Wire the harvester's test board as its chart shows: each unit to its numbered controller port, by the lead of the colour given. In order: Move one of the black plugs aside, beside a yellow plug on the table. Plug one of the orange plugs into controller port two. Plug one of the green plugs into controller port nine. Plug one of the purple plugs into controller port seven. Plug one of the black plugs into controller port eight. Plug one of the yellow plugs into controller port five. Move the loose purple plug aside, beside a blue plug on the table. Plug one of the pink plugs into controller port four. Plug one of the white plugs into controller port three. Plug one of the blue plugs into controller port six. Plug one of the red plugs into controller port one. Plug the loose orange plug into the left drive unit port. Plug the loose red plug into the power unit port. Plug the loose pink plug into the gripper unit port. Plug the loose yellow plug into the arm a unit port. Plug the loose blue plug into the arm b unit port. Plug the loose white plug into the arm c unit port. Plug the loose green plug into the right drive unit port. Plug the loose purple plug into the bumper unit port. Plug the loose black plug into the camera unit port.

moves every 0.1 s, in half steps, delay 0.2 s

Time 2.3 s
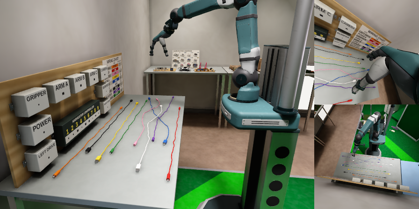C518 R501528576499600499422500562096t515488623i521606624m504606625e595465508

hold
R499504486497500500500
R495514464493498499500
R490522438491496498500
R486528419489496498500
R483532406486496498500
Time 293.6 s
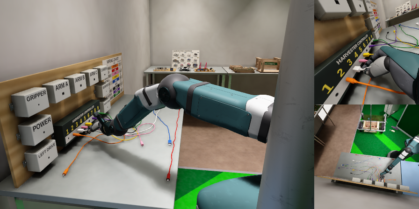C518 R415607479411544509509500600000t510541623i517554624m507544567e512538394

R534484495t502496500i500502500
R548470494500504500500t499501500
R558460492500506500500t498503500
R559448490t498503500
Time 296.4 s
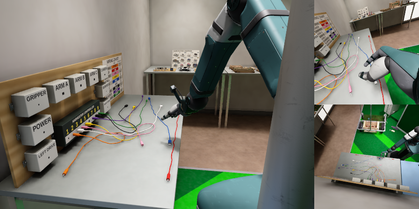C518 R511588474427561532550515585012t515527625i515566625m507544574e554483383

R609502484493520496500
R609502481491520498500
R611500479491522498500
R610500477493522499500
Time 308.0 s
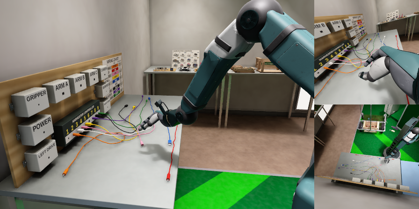C518 R483591456417556508510500600013t515527625i515566625m507544574e559494384

B440497548
B437497550
B435497550
B433497552
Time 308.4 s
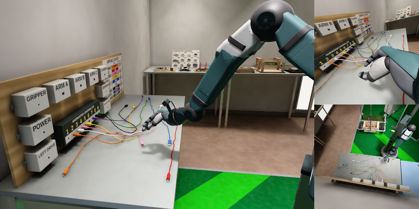C518 R486591455417556497496500600013t515527625i515566625m507544574e571494394

B432496554
B430496555
B428496555
B427496555
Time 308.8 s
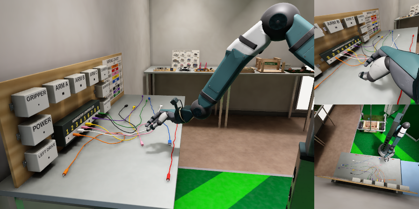C518 R490591455419556482478500598013t515527625i515566625m507544574e586494412

B427496557
B426496558
B424496559
R500500500 B423495559
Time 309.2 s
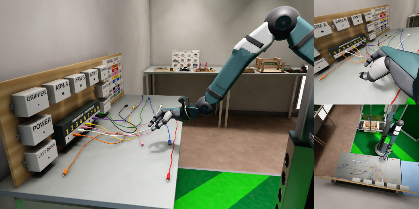C518 R494591456423556470463500593013t515527625i515566625m507544574e594494425

B423495560
B423495559
B423495558
B423495559
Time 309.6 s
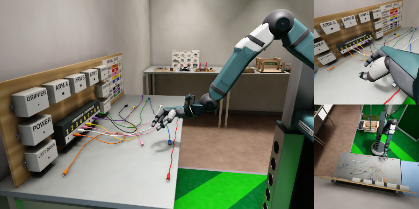C518 R499591457431556454445500584013t515527625i515566625m507544574e603494450

B423495558
B424496558
B424496558
B425495559
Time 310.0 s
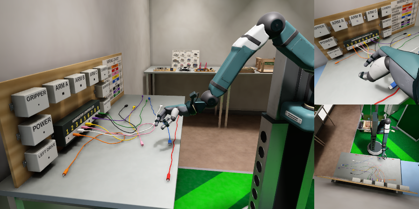C518 R502591460440556443431500572013t515527625i515566625m507544574e607494472

B426495559
B428496554
B428496553
B429496554
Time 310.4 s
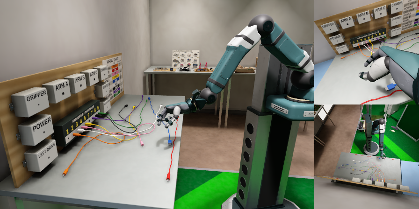C518 R505591462450556434420500561013t515527625i515566625m507544574e607494487

B431496554
B433496551
B435496550
B437497547
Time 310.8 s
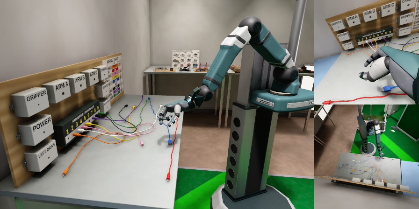C518 R508591465461556426411500546013t515527625i515566625m507544574e604494507

R500500500 B439497545
B441497544
B444497542
B447498538
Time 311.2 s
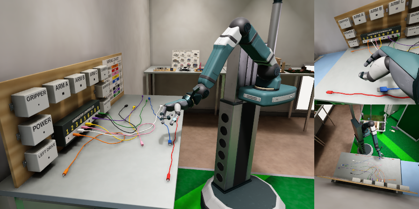C518 R510591468473556422405500533013t515527625i515566625m507544574e598494524

B449498536
B452498535
R500500500 B454498533
B457499530
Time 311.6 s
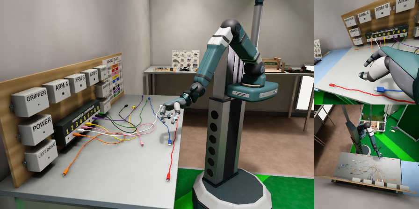C518 R511591471483556419402500520013t515527625i515566625m507544574e591494538

B461499527
B464499525
B467499523
B471500520
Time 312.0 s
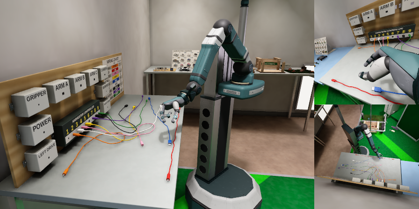C518 R512591473492556417400500510013t515527625i515566625m507544574e583494550

B474500517
R500500500 B477500516
B481500515
B485500512
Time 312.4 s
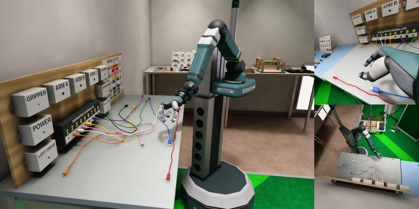C518 R511591475497556417400500504013t515527625i515566625m507544574e578494556

B488500510
B492500507
B495500505
hold
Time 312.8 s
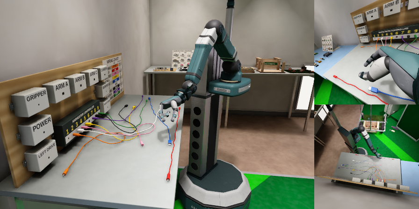C518 R510591476499556417400500501013t515527625i515566625m507544574e575494559

hold
hold
R503516508 B500500500
R507534519500502500500
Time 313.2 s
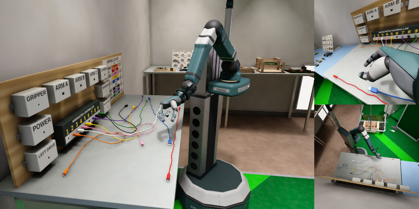C518 R511592476499556417400500501013t515527625i515566625m507544574e575494559

R510552528
R514562530500502500500
R514568533500502500500
R514568536500502500500
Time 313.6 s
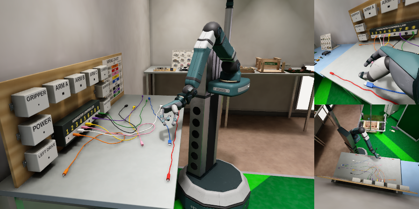C518 R512600481498556417400500502013t515527625i515566625m507544574e573496558

R511556530500502500500
R509542523
R505522512
R502508504
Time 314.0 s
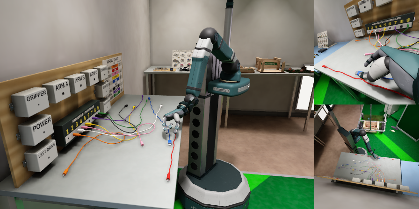C518 R515613487497556417400500504013t515527625i515566625m507544574e569504555

hold
hold
R494506479t500502500i500499500
R489512461500496500500
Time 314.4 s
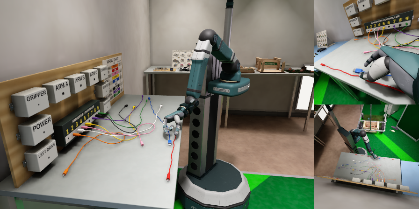C518 R515615488497556417400500504013t515527625i515566625m507544574e567506555

R489522461t500501500
R489526470500498500500
R495524485
R498518496
